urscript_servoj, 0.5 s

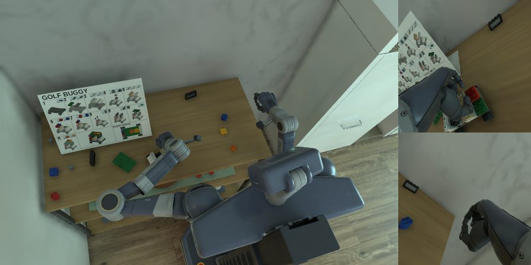R joints 15 24 -10 125 9 -81 -3, 521 -208 150, 50 0 -87, 86 9 50, 0, tips 17 40 105, 20 51 107, 7 44 67, -10 42 60, -22 40 55. L joints 69 85 -90 127 50 -81 72, 427 242 73, 0 1 -100, -98 -21 0, 11, tips 18 -28 107, 18 -65 108, 6 -44 70, -10 -41 62, -22 -41 56. Torso joints 430. Base. Camera -117 363 1268, 43 -20 -88, -28 -96 9
servoj([0.2564, 0.4158, -0.1830, 2.1880, 0.1623, -1.4220, -0.0602]) # right
rq_move(255) # right
set_thumb([0.017, 0.040, 0.105]) # right
set_index([0.020, 0.051, 0.107]) # right
set_middle([0.007, 0.044, 0.067]) # right
set_ring([-0.010, 0.042, 0.060]) # right
set_little([-0.022, 0.040, 0.055]) # right
servoj([1.1976, 1.4809, -1.5734, 2.2171, 0.8793, -1.4178, 1.2573]) # left
rq_move(225) # left
set_thumb([0.018, -0.028, 0.107]) # left
set_index([0.018, -0.065, 0.108]) # left
set_middle([0.006, -0.044, 0.070]) # left
set_ring([-0.010, -0.041, 0.062]) # left
set_little([-0.022, -0.041, 0.056]) # left
set_torso([0.430])
set_base([0.000, 0.000, 0.0000])

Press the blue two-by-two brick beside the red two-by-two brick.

servoj([0.2551, 0.4204, -0.1816, 2.1876, 0.1626, -1.4264, -0.0594]) # right
set_thumb([0.018, 0.041, 0.104]) # right
set_index([0.020, 0.049, 0.106]) # right
set_little([-0.021, 0.040, 0.054]) # right
servoj([1.3953, 1.5708, -1.4006, 2.1037, 1.0573, -1.4683, 1.1659]) # left
set_thumb([0.017, -0.029, 0.106]) # left
set_index([0.017, -0.065, 0.108]) # left
set_middle([0.006, -0.044, 0.074]) # left
set_ring([-0.010, -0.041, 0.066]) # left
set_little([-0.021, -0.040, 0.059]) # left
set_torso([0.429])
set_base([0.000, 0.000, 0.0005])
